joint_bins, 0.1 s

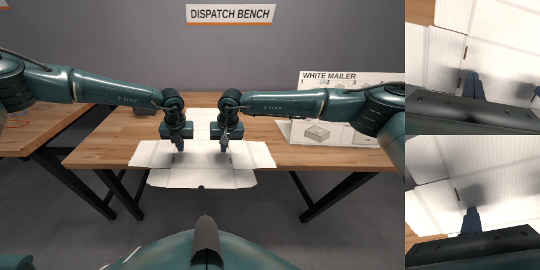R joints 98 24 -103 93 -88 79 -112, 490 -73 815, 9 -1 -100, -1 100 -1, 0. L joints 110 24 -119 96 -78 66 -113, 488 97 816, 10 0 -99, 2 -100 1, 0. Torso joints 261. Base. Head 1 40. Camera 115 2 1199, 76 2 -64, 2 -100 0

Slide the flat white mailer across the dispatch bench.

125 126 127 121 126 126 124 0 124 125 128 120 127 127 123 12 128 128 128 128 128 128
